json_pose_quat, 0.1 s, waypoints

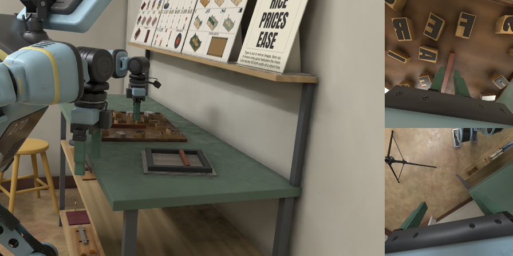R 380 -305 118, 0 0 -100, 0 100 0, 110. L 344 521 53, 0 0 -100, 31 -95 0, 24. Base. Camera 625 -1198 410, -3 98 -22, 100 5 8
{"right": {"position": [0.380, -0.305, 0.118], "rotation": [0.000, 0.000, -1.000, 0.000], "gripper": 0.110}, "left": {"position": [0.344, 0.521, 0.053], "rotation": [0.002, -0.988, -0.156, -0.001], "gripper": 0.024}, "base": [0.000, 0.000, 0.000]}

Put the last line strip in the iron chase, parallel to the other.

{"right": {"position": [0.381, -0.304, 0.118]}, "left": {"position": [0.344, 0.521, 0.047], "rotation": [0.003, -0.987, -0.161, -0.001]}}
